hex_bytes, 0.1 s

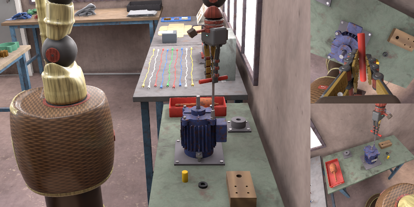R 179 459 1309, 0 100 0, 36 0 -93, 13. Base. Camera 796, -2 39 92, 100 5 0

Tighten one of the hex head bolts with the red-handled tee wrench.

800800800800800800FFF800800800
